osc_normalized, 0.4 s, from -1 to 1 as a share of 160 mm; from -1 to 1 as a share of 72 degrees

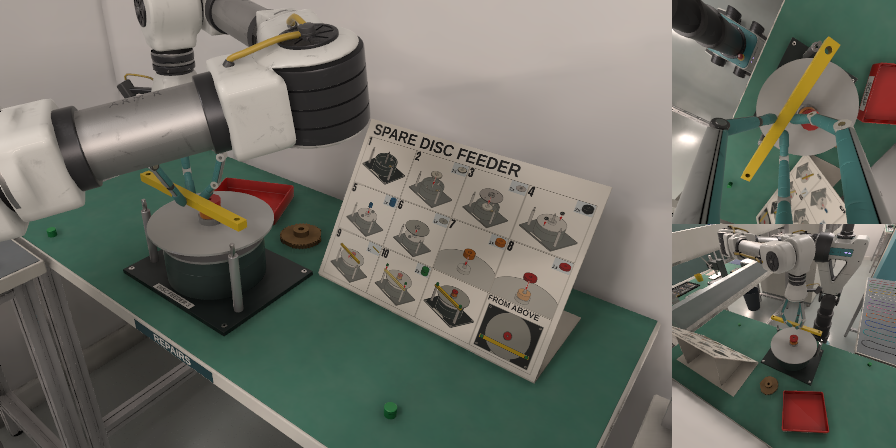R 434 -79 193, -1 -1 -100, 100 -2 -1, 22, tips 0 -19 200, 14 9 199, -14 8 199. Base. Camera -64 -774 627, 67 54 -51, 62 -78 0

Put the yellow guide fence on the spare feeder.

[-0.007, 0.050, -0.135, 0.001, -0.002, 0.019, 0.92, 0.000, 0.000, 0.000, 0.000, 0.000, 0.000, 0.000, 0.000, 0.000, 0.000, 0.000, 0.000]
